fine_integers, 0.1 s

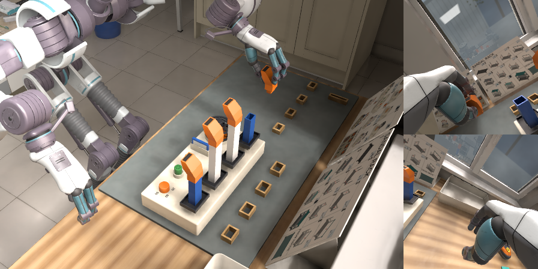R 641 -623 236, 0 0 -100, 97 -26 0, 45, tips 22 26 153, 30 90 155, 6 91 155. L 798 48 269, 39 0 -92, -92 0 -39, 19, tips 22 -38 152, 34 -78 154, 9 -78 154. Base. Camera 1240 -1024 1077, -40 62 -68, 83 55 1
64147,-62326,23593,24896,19158,-101,4454,2159,2552,15285,2962,9041,15453,613,9051,15481,79764,4838,26862,-20035,19996,-4096,1923,2216,-3809,15247,3404,-7755,15414,928,-7788,15407,0,0,0

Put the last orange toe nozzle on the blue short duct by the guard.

64128,-62334,23543,24899,19164,-87,4462,2145,2565,15285,2965,9020,15450,617,9048,15479,79432,-644,27098,-20001,20002,-4109,471,2375,-5663,14681,3257,-6785,15117,808,-6905,14989,-1,17,3
